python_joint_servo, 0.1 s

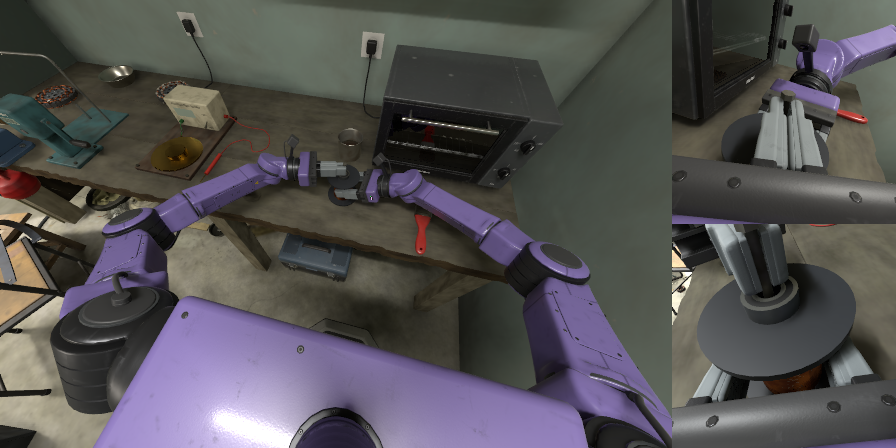R joints 67 19 91 67 138 39 -96, 576 110 782, 8 94 -34, 100 -9 0, 61. L joints 47 52 116 86 150 53 -117, 574 115 855, 25 -97 -2, -97 -25 0, 5. Torso joints 639. Camera 115 17 1338, 49 12 -86, 25 -97 0
right.servo_j([1.176, 0.337, 1.581, 1.177, 2.409, 0.680, -1.676])
right.gripper.move(0.061)
left.servo_j([0.828, 0.909, 2.033, 1.506, 2.625, 0.926, -2.044])
left.gripper.move(0.005)
torso.move(0.639)

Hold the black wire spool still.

right.gripper.move(0.051)
left.servo_j([0.826, 0.907, 2.033, 1.502, 2.624, 0.929, -2.047])
left.gripper.move(0.000)
